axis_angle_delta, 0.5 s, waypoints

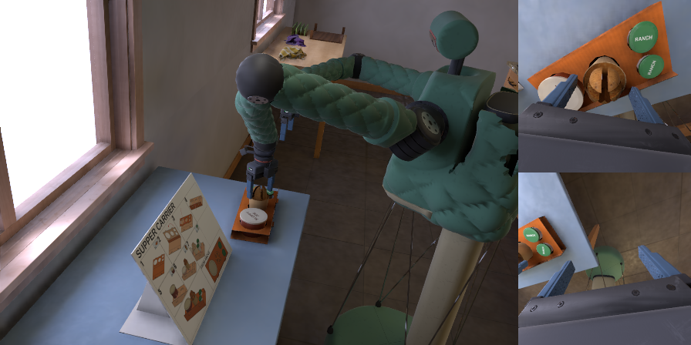R 619 39 221, 0 1 -100, 30 -96 -1, 110. L 531 335 106, -1 0 -100, -22 -97 0, 89. Base. Camera -243 1596 972, 47 -75 -47, -82 -57 10

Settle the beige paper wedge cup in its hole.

right position: -0.1 0.0 0.1
left position: 0.0 0.0 -2.4; rotation: -0.37 -0.93 -0.02 0.2
base: 0.0 0.0 0.0
